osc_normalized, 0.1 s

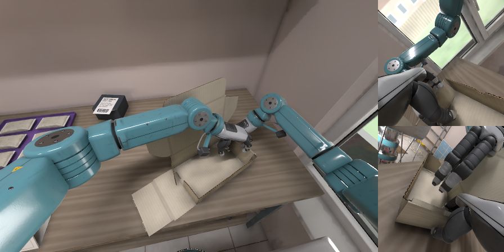R 472 -262 25, 0 0 -100, 4 100 0, 22, tips 15 28 124, 21 65 125, 5 65 125. L 409 -221 105, -1 -15 -99, 5 99 -15, 60, tips 15 -9 124, 21 -84 125, 4 -85 125. Base. Head -11 48. Camera 147 -16 557, 66 -13 -74, -20 -98 0

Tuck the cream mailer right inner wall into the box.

[0.000, 0.000, 0.000, 0.000, 0.000, 0.000, 0.56, 0.000, 0.000, 0.000, 0.000, 0.000, 0.000, 0.000, 0.000, 0.000, 0.009, 0.060, 0.055, 0.000, -0.001, 0.041, -0.26, 0.000, 0.000, 0.000, 0.000, 0.000, 0.000, 0.000, 0.000, 0.000, 0.000, 0.000, 0.000, 0.000, 0.000]
